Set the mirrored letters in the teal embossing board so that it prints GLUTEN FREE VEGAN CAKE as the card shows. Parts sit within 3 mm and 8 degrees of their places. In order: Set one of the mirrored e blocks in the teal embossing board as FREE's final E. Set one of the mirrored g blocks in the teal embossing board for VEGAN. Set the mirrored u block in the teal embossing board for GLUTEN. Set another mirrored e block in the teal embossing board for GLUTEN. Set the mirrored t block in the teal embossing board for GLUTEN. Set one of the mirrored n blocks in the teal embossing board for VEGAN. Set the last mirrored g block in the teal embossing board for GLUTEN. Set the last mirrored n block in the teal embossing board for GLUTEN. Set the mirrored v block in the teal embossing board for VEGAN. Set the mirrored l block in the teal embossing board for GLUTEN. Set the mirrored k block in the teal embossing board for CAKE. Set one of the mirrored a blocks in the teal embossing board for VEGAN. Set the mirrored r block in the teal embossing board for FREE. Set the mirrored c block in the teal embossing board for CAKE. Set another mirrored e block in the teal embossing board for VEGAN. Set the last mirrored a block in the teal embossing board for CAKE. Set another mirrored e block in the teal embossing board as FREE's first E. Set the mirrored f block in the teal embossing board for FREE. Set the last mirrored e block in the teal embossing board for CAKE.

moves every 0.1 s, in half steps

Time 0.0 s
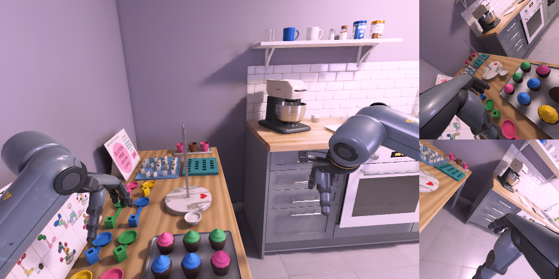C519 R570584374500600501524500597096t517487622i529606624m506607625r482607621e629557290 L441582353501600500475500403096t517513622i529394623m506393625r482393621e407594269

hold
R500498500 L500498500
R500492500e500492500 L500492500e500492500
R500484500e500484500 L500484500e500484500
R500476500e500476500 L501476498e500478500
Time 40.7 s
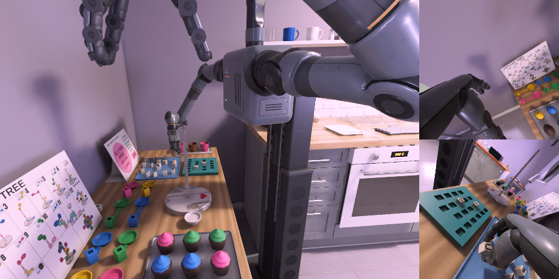C519 R445620552499600501514501401005t516530623i525560625m506544567r487540559e494508573 L484497321500600501597500524096t517513622i529394623m506393625r482393621e574509330

R583492424497560501500m500500497r500501498
R579500429498558499500
R563504446500546500500
R542512465500530500500t504512497m500501499r500501499
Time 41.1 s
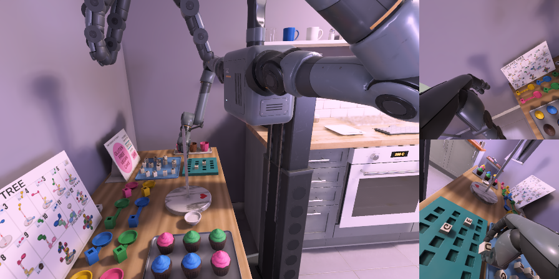C519 R461620539499600501476500403005t516530623i525560625m506544564r487541557e501494575 L484497320500600501597500524096t517513622i529394623m506393625r482393621e574509330

R523520481500516500500
R509526493
R503528497499502502500
R502518501
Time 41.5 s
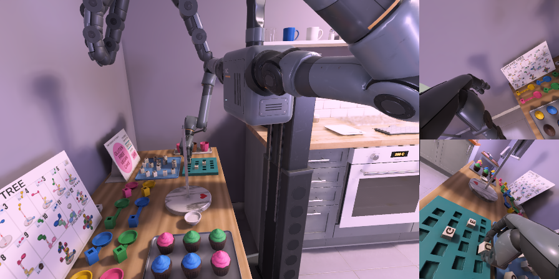C519 R463625537499600501472500404006t517530623i525560625m506545564r487542557e502497576 L484497321500600501597500524096t517513622i529394623m506393625r482393621e574509330

hold
hold
hold
hold
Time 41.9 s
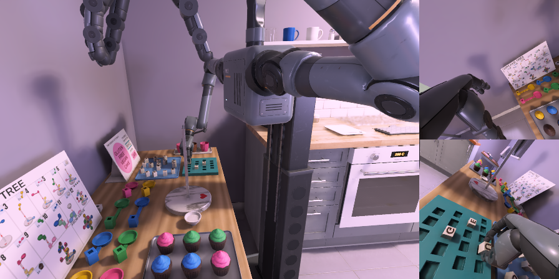C519 R463626537498600500472500404006t517530623i525560625m506545564r487542557e502498576 L484497320500600501597500524096t517513622i529394623m506393625r482393621e574509330

R500504500500498500500
R498508499
R498510499
R500510500
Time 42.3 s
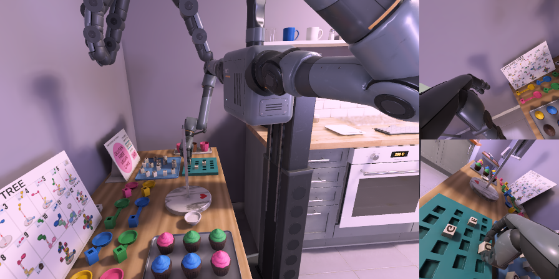C519 R463627537498600500472500404006t517530623i525560625m506545564r487542557e502500576 L484497321500600501597500524096t517513622i529394623m506393625r482393621e574509330

R500510500
R500510500
hold
R500502500
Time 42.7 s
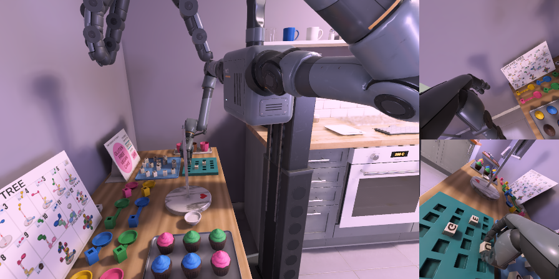C519 R463629537498600500473500404006t517530623i525560625m506545564r487542557e502502576 L484497321500600501597500524096t517513622i529394623m506393625r482393621e574509330

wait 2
Rt501506498i499495498
R500502500t499500500i500499500
R500504500t500499500i500501500
Rt500498500i500501500
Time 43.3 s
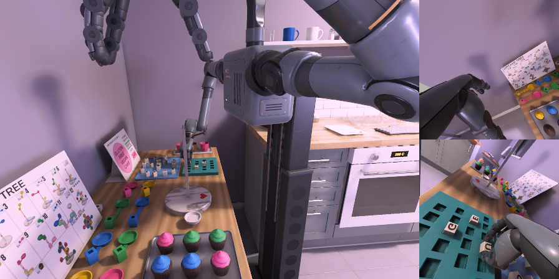C519 R463629537498600500473500404007t516529623i525561625m506545564r487542557e502502576 L484497321500600501597500524096t517513622i529394623m506393625r482393621e574509330

Rt501498500i500502500
R500498500t500497500i500503500
R500496500t501495500i501507500m500499504r500499504
R500492500t500497500m500499507r500498506
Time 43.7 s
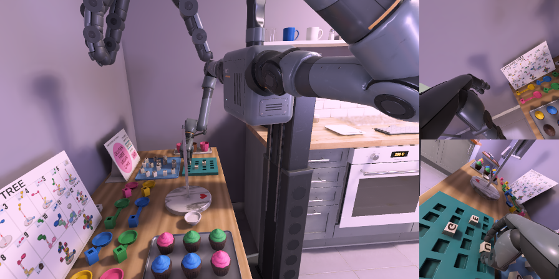C519 R463629537498600500473500404013t516525623i525565625m506544564r487542557e502502576 L484497321500600501597500524096t517513622i529394623m506393625r482393621e574509330

R500486500m500499507r500499507
R500478500m500500506r500499506
R496472500m500500504r500500504
R489472500500502500500m500500503
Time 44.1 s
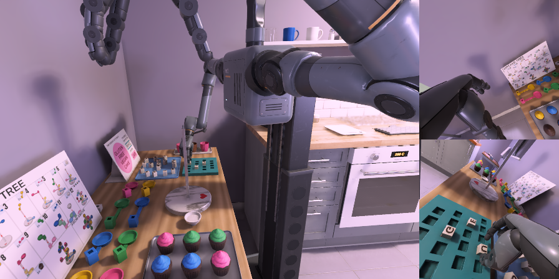C519 R462625537498600501473500404016t516524623i526569625m506543573r487540565e502497576 L484497321500600501597500524096t517513622i529394623m506393625r482393621e574509330

R468478500500508500500
R444488501500514500500
R412496503500520500500
R393502504500524500500m500500501
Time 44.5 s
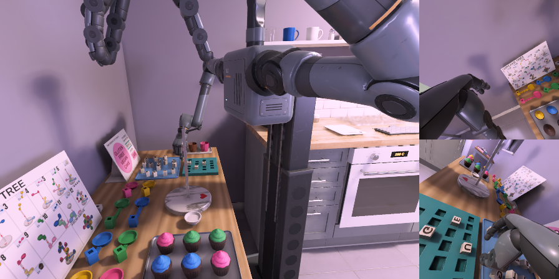C519 R454622538498600501465500406016t516524623i526569625m506543574r487540566e500498575 L484497320500600501597500524096t517513622i529394623m506393625r482393621e574509330

R383502502500526500500
R381500501500528500500
R381500501500528500500
R385502501500528500500
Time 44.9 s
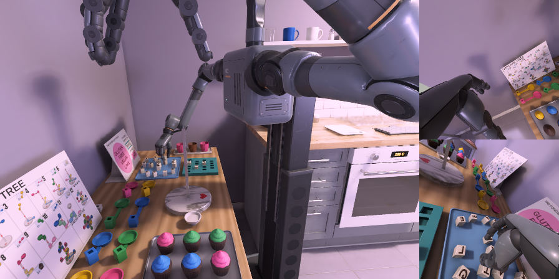C519 R428622538499600501448500415016t516524623i526569625m506543575r487540566e493508573 L484497321500600501597500524096t517513622i529394623m506393625r482393621e574509330

R400506500500524500500
R419510502500520500500
R445512501501514503500
R470512501501508503500
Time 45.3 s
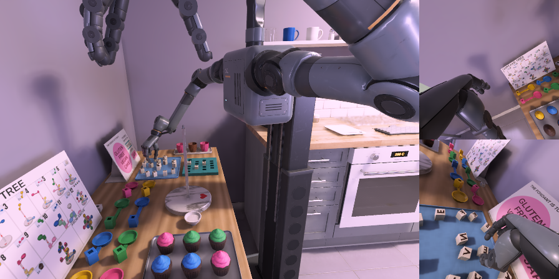C519 R407624538499600500434500425016t516524623i526569625m506543575r487540566e485515569 L484497321500600501597500524096t517513622i529394623m506393625r482393621e574509330

R487508501
hold
hold
hold
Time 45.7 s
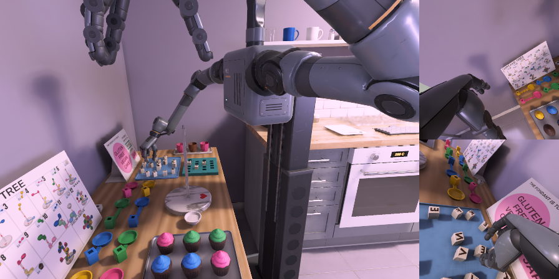C519 R406625538498600501433499426016t516524623i526569625m506543575r487540566e484517568 L484497321500600501597500524096t517513622i529394623m506393625r482393621e574509330

R500514500t500505500i499495500
R500526500500502500500
R500526500
R500518500t500504500i499495500
